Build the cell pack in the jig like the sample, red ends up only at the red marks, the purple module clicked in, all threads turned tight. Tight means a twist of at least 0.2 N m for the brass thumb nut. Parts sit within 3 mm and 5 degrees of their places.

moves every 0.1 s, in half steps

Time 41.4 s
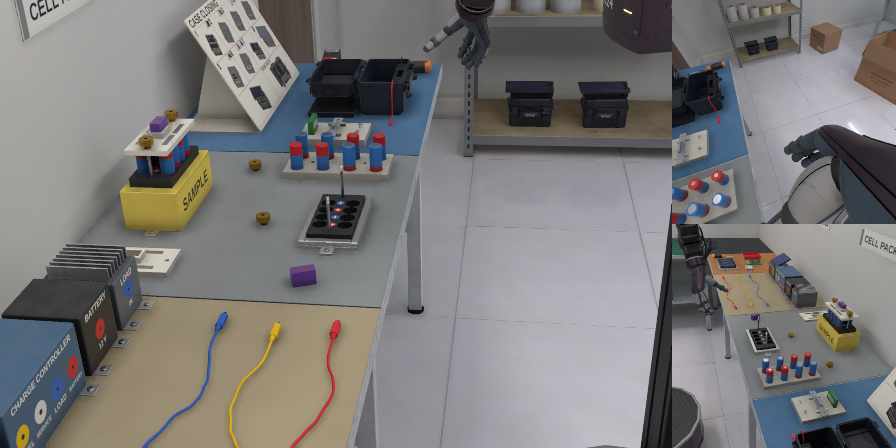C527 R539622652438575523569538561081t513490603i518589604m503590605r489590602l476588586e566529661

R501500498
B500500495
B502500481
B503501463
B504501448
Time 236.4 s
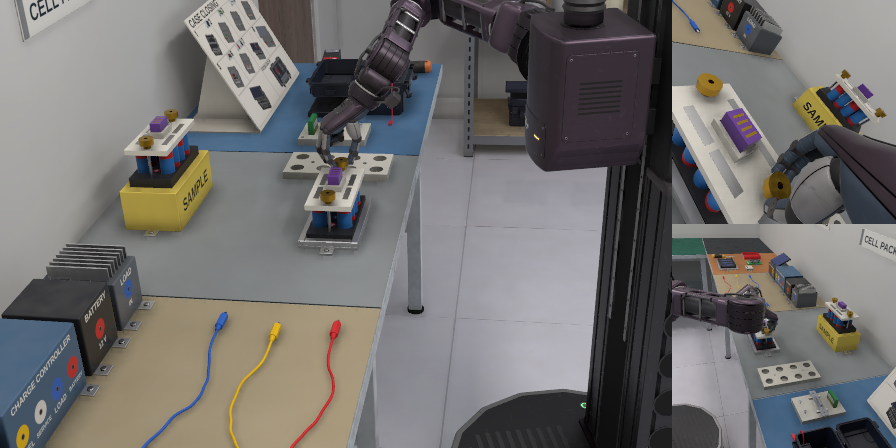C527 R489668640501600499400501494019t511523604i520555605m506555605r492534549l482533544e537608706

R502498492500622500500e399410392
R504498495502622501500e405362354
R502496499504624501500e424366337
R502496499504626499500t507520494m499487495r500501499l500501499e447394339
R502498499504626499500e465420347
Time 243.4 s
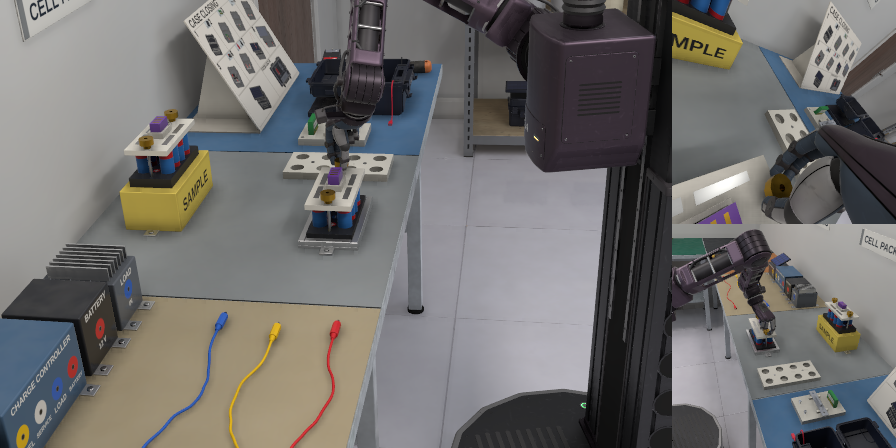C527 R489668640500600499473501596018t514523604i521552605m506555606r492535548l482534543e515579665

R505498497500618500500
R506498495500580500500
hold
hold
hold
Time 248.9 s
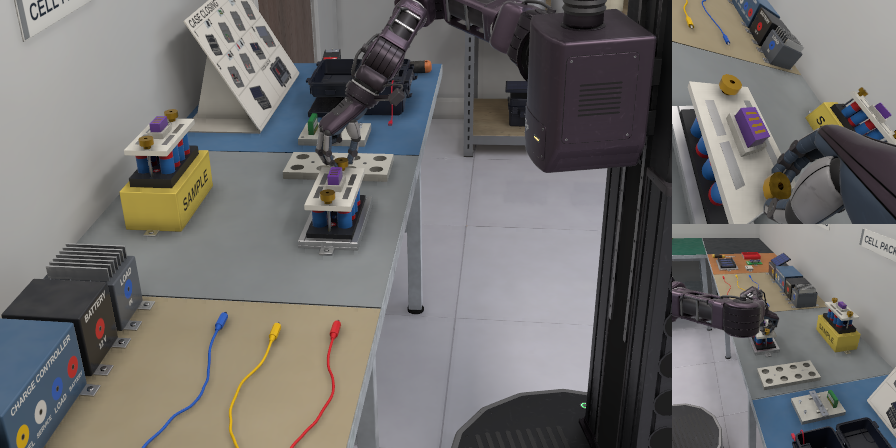C527 R489668640501600500403500474019t511522604i520554605m505554605r492534549l482534544e540609708

R501498496500616500500e419480442
R502498494500608500500e411430414
R502498494502600499500t505521493r499501499l500501499e414382386
R502496499504606499500e426366360
R502496501504616499500e440384348
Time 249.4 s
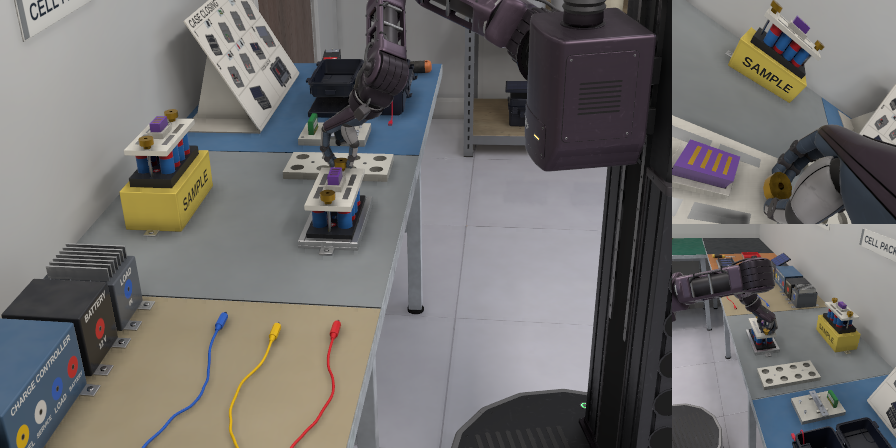C527 R489668640501600498420501560020t511522604i520555605m505554605r491535548l482534543e521591686

R502496499504622499500e457410347
R502496499504624499500r500501499e473430356
R502496499502624501500e482460388
R501496498502622501500e482492428
R501496498500588500500
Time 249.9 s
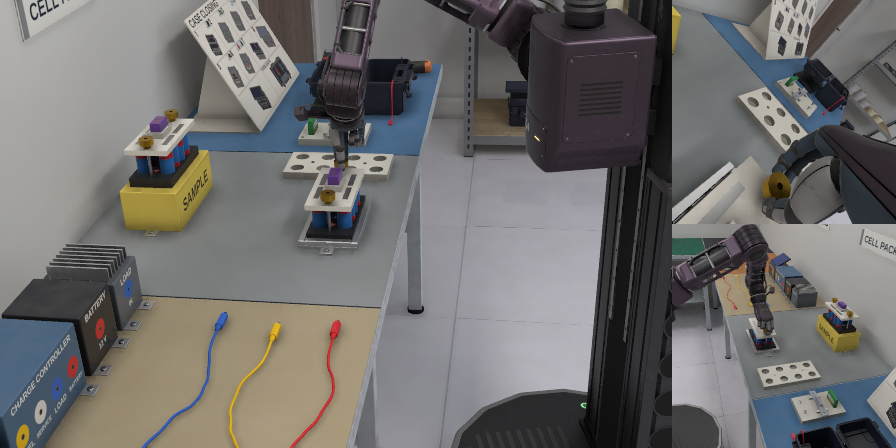C527 R489668640499600499508501600020t513522604i520555605m505554605r491536547l482535543e514577657

R501496498501542498500
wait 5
R503494497
Rt502521493r500501500
hold
hold
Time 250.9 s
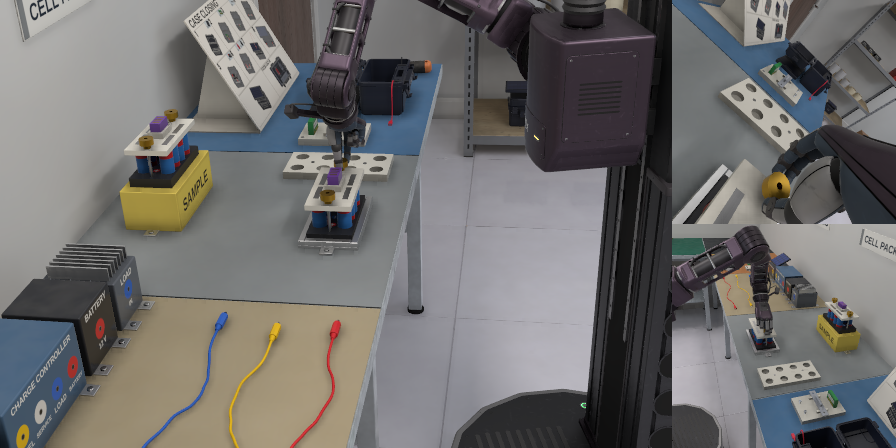C527 R489668640500600499518500598020t513522604i520555605m505554605r492536547l482535543e513579656

R501496498502496501500t501513496i500493498m499493497
R501496498502488501500t500502500i500499500m500499500
R501496498500452500500t500498500i500502500m500502500r500499500
R501496498500416500500t500496500i499504500m501504500
R502496499500392500500t500494500i499506500m500508500r500499501l500500501
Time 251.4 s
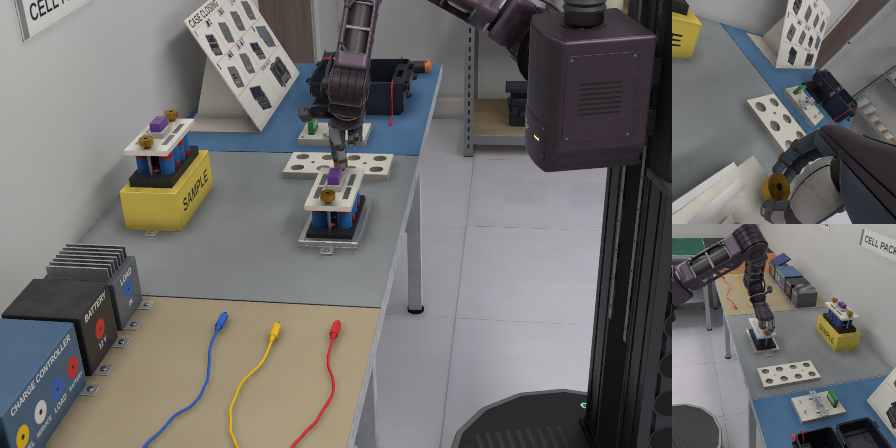C527 R489668640500600500489500599024t513520604i520557605m505556606r492536547l482535543e514577658

R502498499500386500500i500506500m500508499l501498502e525494562
R503498497500386500500t500498500m500505500r500499505l500499504e527512590
R501500498499388502500m500501500l500499503e533528611
R501500498499388502500r500499503e544540622
R501500496500386500500r500500502l500500501e558556633
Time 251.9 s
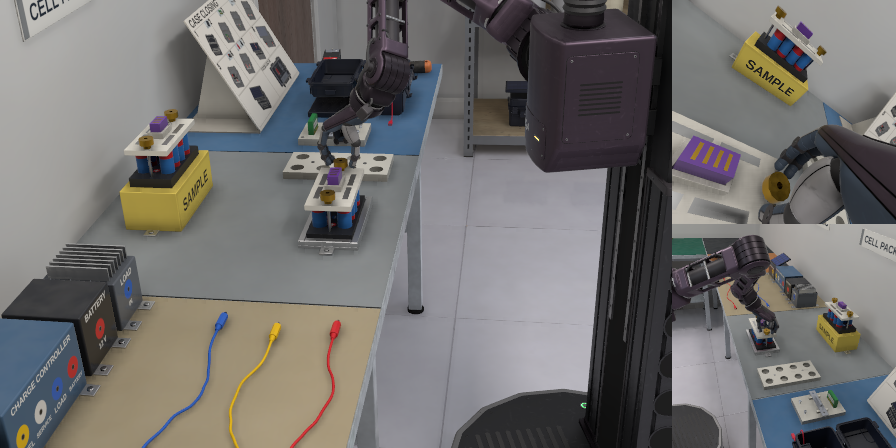C527 R489668640501600500408500539034t513516604i520563605m505563605r492534552l482533547e522580679

R501498496500386500500r500500502l500500501e573578637
R501498498499388502500e584594630
R500500500499390502500r500500502l500500501e583590605
R499502502500392500500l501500501e567560569
R500500500498402499500l501500501
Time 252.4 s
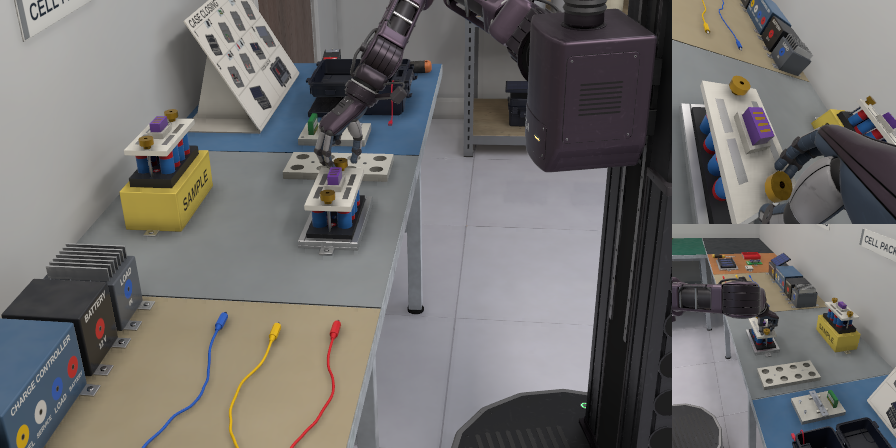C527 R490668640501600501414501450034t513516604i520563605m505562605r492534555l482533548e539598705

R499498498498414499500r500500501l500500501e522506517
R497498497499422502500l500500501e506516508
R498500499499422502500l500500501e498540508
R498500499499420502500e490554505
R502498499500414500500e480556498
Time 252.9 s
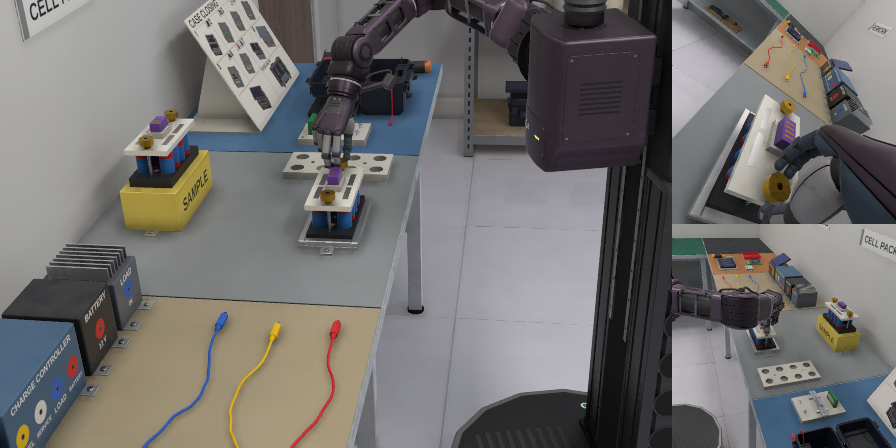C527 R489668640500600500463500407034t513516604i520563605m505562605r492534555l482533549e540604707

R503498497500402500500
R503498497500392500500
R501500496498388499500e435510453
R501500496498388499500e428498440
R501500496500394500500
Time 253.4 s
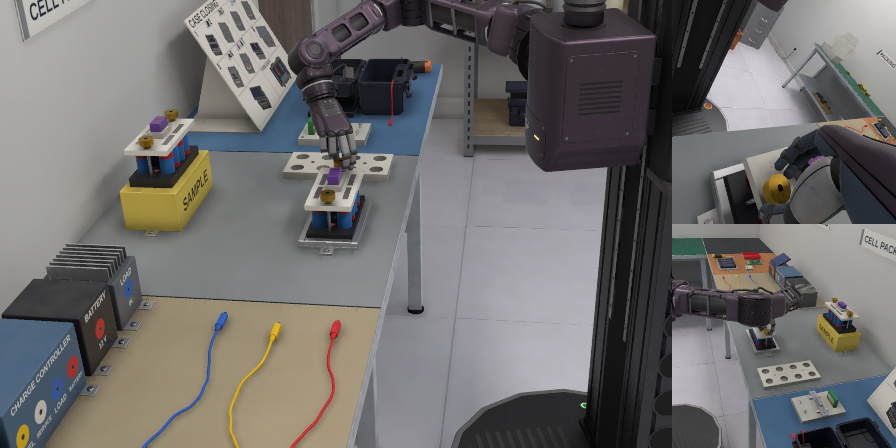C527 R489668640500600500549499413034t513516604i520563605m505562605r492534555l482533550e528609699

R503498497499402502500e441470434
R502498499499428502500e457456443
R500496500502464501500
R502500501502490501500
R502500501
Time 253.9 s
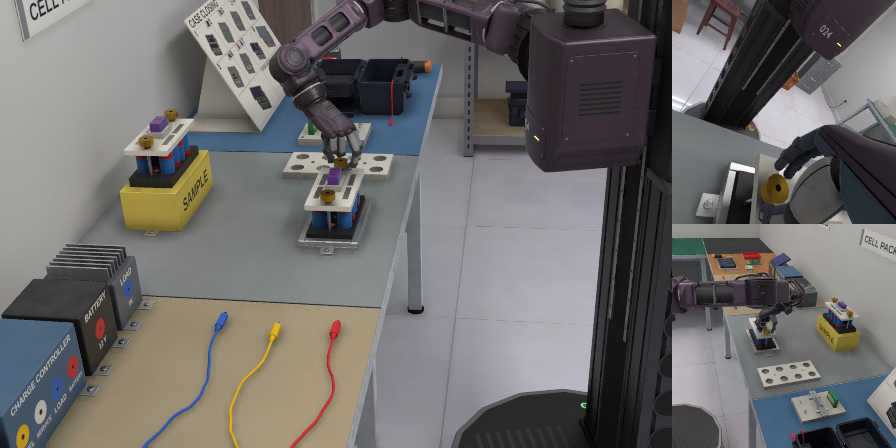C527 R489668640500600500580500440034t513516604i520563605m505562605r492534555l482533550e519603688

hold
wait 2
R502500499
R502502499
hold
hold
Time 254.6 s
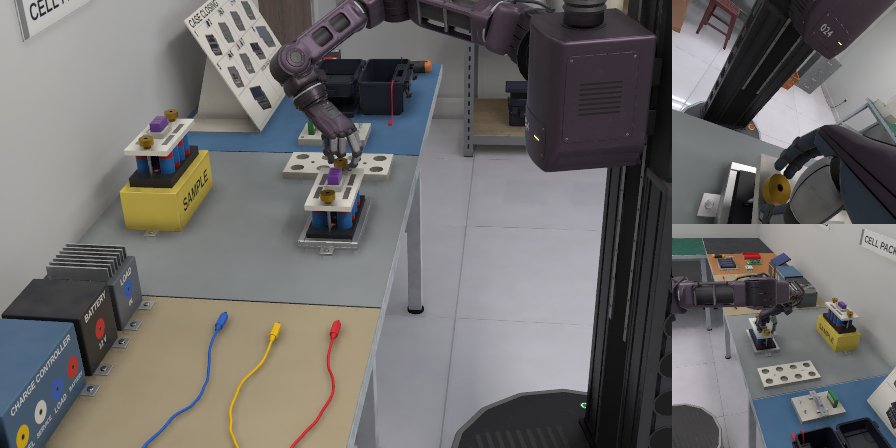C527 R489668640500600500580500440034t513516604i520563605m505562605r492534555l482533550e519603688

hold
R501498496t500505500i500495500m500495500
R501498496500502500500
R501500498500504500500i500495500m500495500
R501500498500506500500t500499500i500495500m500494500
R502498499500514500500i500495500m500495500
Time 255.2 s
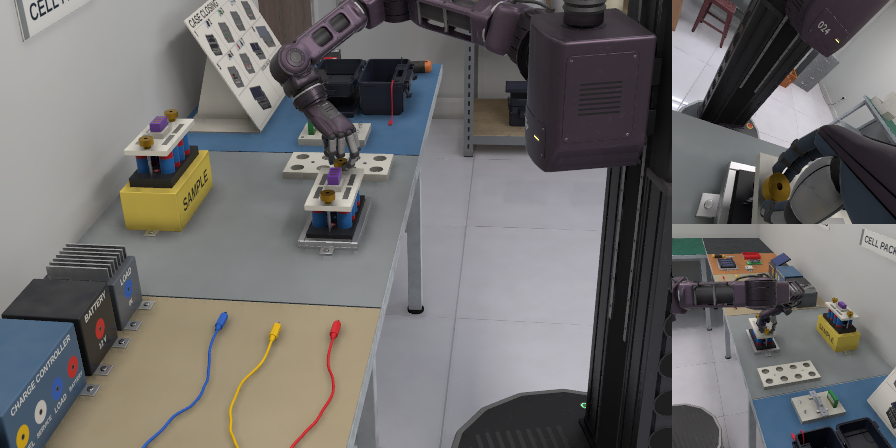C527 R489668640500600500578500437024t513519604i520556606m505555606r492534555l482533550e519604689

R502498499500526500500i500495500m500494500
R501500498502562501500i500494500
R501500498502596501500t500508499i499496499m500496498r500500499
R500500500500616500500t501517496i499493497m500492496r500500497l500500498e575518575
R499498502499620502500t502523493i498490495m499489494
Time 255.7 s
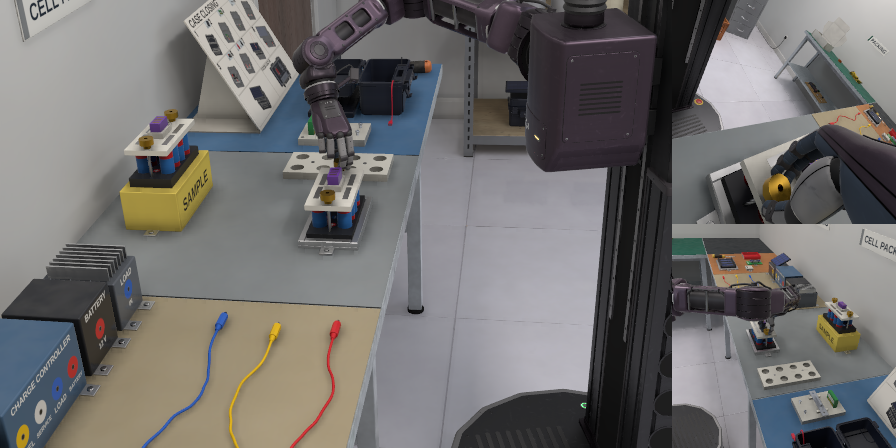C527 R489668640500600501532501405021t512520604i520553606m505553606r492534554l482533549e528605699

R500498500499616502500l501500498
R502498501499610502500t503521494i498488496m499487494r500500498l501501498e562498542
R502498499498602501500t503520494r500500498
R502498499498594501500r500500498l500500498e535510521
R502498499498588499500r500500498l500500498e523524515
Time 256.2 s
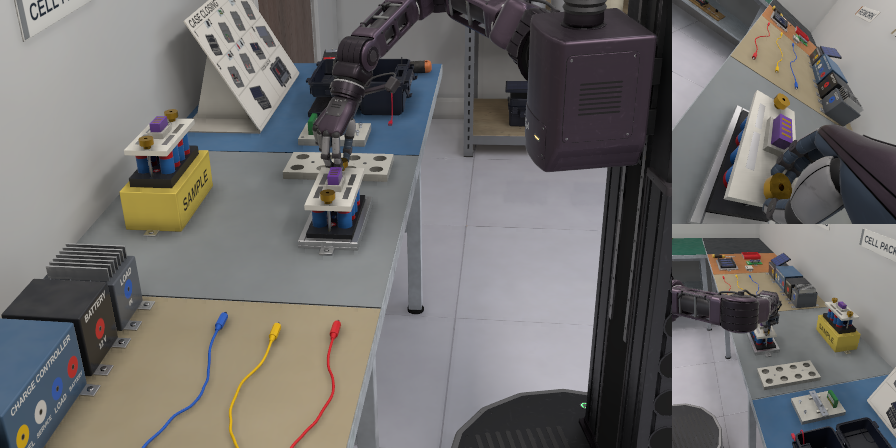C527 R489668640500600500440500420019t512522604i520553605m504553605r492534551l482534546e541605708

R502498499500592500500
R501498498500600500500r500500498l500500498
R501498498501606502500
R501496498501614502500
R501498496499622502500i498488496r500501499l500501499e417472437
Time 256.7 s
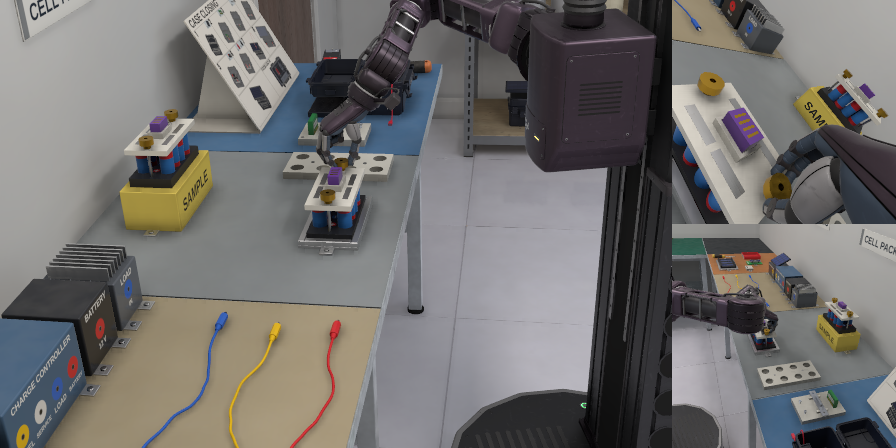C527 R489668640501600500400501493019t512522604i520553605m504553605r492534549l482534544e537608706

R502498492500624500500e400410396
R504498495502624501500e404362356
R502496499504624501500e424362337
R504496499504624501500t506520494m500485494r499501499e448394342
R504496499504624499500e468420352
